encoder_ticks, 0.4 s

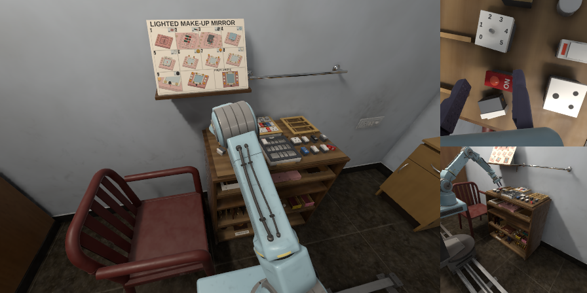R joints -14 46 -16 87 -40 44 -97, 690 -37 862, 27 -45 -85, -92 -38 -8, 56. Torso joints 439. Base. Head -11 40. Camera 23 169 1437, 76 -14 -64, -19 -98 0
1883,2569,1871,3034,1592,2548,949,56,439,0,0,2048,1926,2500

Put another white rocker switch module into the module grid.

1702,2620,1762,3058,1473,2547,1083,56,439,0,0,2048,1925,2500
